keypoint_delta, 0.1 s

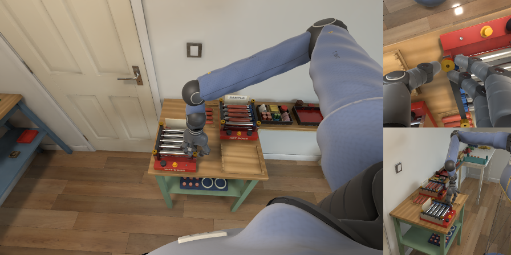R 17 749 446, 1 100 1, -93 0 38, 17, tips 0 -22 176, 15 22 178, -15 11 178. Base. Head -19 51. Camera 871, 0 78 63, 100 0 0

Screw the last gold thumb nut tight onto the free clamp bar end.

R499500500499500514503501483t500500500i500498500m500501500 B500500500
